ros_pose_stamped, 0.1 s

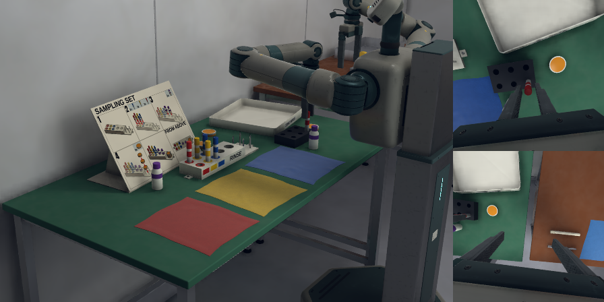R 420 -430 258, 0 0 -100, 0 -100 0, 128. L 422 -117 104, 0 0 -100, 0 -100 0, 36. Base. Camera -820 2006 899, 57 -73 -36, -79 -62 1
right_pose: {position: {x: 0.4195, y: -0.4301, z: 0.2585}, orientation: {x: -1.000, y: -0.001, z: -0.001, w: 0.000}}
right_gripper: {position: 0.1280}
left_pose: {position: {x: 0.4219, y: -0.1167, z: 0.1044}, orientation: {x: -1.000, y: 0.001, z: 0.002, w: 0.001}}
left_gripper: {position: 0.0356}
base: {forward: 0.0000, left: 0.0000, turn_left: 0.000}

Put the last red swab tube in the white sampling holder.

right_pose: {position: {x: 0.4195, y: -0.4304, z: 0.2583}, orientation: {x: -1.000, y: -0.001, z: -0.001, w: 0.001}}
left_pose: {position: {x: 0.4217, y: -0.1161, z: 0.0915}, orientation: {x: -1.000, y: 0.001, z: 0.001, w: 0.000}}
